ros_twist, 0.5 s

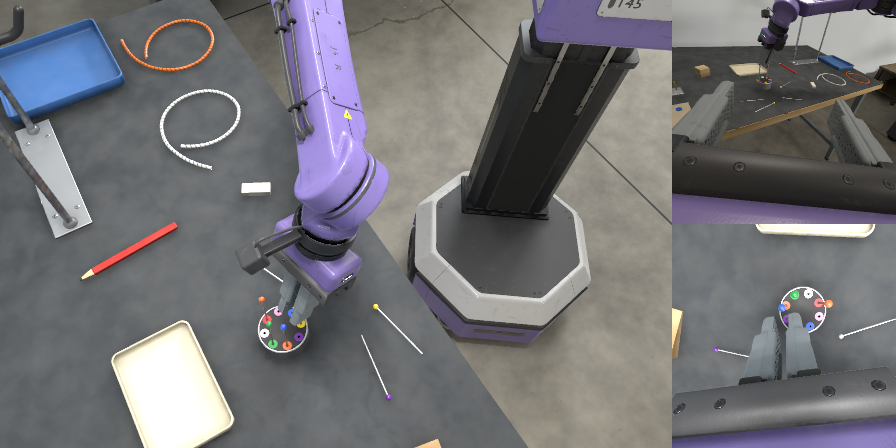R 581 -484 132, 27 -23 -93, -65 -76 0, 12. L 520 26 274, 0 -100 -7, -100 0 -1, 94. Camera 845 -414 785, -51 -4 -86, -10 100 1

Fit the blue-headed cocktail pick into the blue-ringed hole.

right_twist: {linear: {x: 0.011, y: -0.009, z: -0.037}, angular: {x: 0.00, y: 0.00, z: 0.00}}
right_gripper: {position: 0.012}
left_twist: {linear: {x: 0.000, y: 0.000, z: 0.000}, angular: {x: 0.00, y: 0.00, z: 0.00}}
left_gripper: {position: 0.094}
